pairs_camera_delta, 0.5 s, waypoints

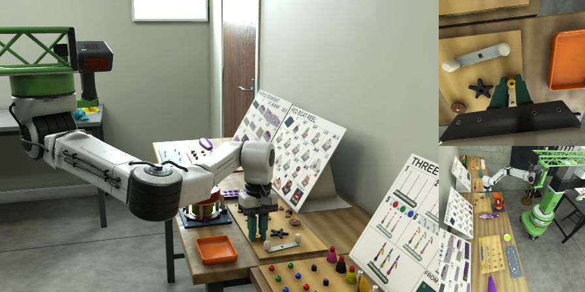R 103 241 1128, 0 96 27, -95 9 -30, 19. Base. Camera 564, -1 -96 -27

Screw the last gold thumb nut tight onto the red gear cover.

position x=-11 y=-51 z=+4 rotation rx=-0.1 ry=-13.2 rz=-3.8 grip=-18 | base forward=+0 left=+0 turn_left=+0.0
